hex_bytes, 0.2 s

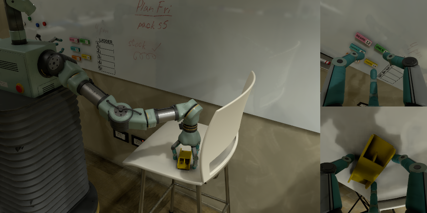R 124 799 1096, 0 100 1, 98 0 -18, 96, tips 0 -57 147, 47 28 146, -48 28 147. L -669 537 2009, 57 0 82, 36 -90 -25, 50, tips 0 33 147, 29 -17 147, -29 -17 147. Base. Camera 1521, 0 44 90, 100 0 0

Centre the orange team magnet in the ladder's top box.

80E7F07FB80080080054280080080080F7F98017F47FD7FD800800800800800800A57800800800800800800800800800800800800
